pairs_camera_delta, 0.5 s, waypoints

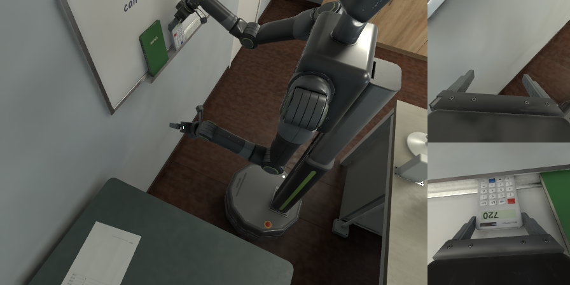R -186 -593 1236, -58 21 79, -42 75 -51, 99. L -144 -79 1176, -58 -15 80, 81 1 59, 110. Camera 1113, 6 -54 -84

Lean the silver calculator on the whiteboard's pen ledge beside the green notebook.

R: position x=+2 y=+1 z=+0 rotation rx=+0.0 ry=+0.1 rz=-0.1 grip=+11 | L: position x=+0 y=+0 z=+0
